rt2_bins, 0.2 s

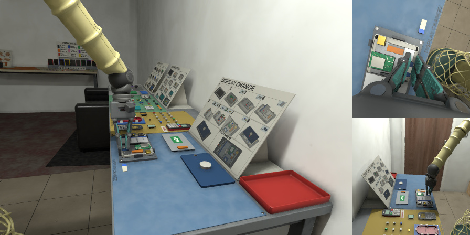R 603 21 40, 2 -25 -97, -100 -7 0, 13. Base. Camera 613 -692 354, 23 93 -29, 97 -23 5

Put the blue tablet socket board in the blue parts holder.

0 128 128 129 128 128 128 236 128 128 128
